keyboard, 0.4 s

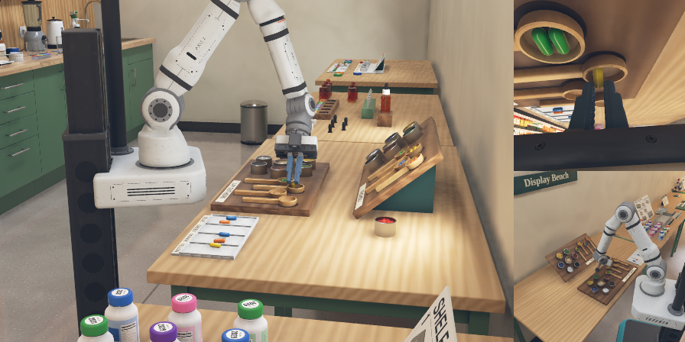R 93 488 1727, -13 74 -66, 98 -1 -20, 9. Base. Camera 541, 0 26 97, 100 1 0

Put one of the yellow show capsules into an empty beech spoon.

> f3 s3 x1
